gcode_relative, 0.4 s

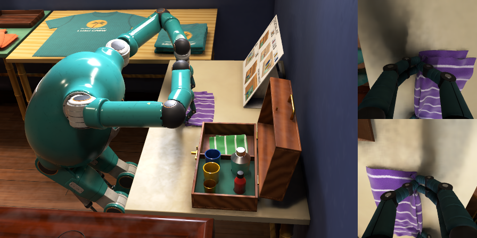R 415 31 825, 1 0 -100, -99 -10 -1, 0, tips 0 -6 145, 12 5 146, -12 5 146. L 387 246 821, 0 1 -100, 99 12 0, 0, tips 0 7 144, 12 -2 145, -12 -4 144. Base. Camera 640 -1384 1825, -14 81 -57, 99 13 -6

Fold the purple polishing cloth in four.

T1 G91 G1 X0.0 Y0.0 Z0.0 A0.0 B0.0 C0.0 S26.9
T1 M100 (thumb) 0.0 -32.3 10.0
T1 M100 (index) 0.0 28.5 7.7
T1 M100 (middle) 0.0 26.2 6.1
T2 G91 G1 X-0.6 Y0.1 Z-0.2 A0.0 B0.0 C0.0 S26.7
T2 M100 (thumb) 0.0 28.3 8.8
T2 M100 (index) 0.0 -28.5 5.9
T2 M100 (middle) 0.0 -23.4 5.2
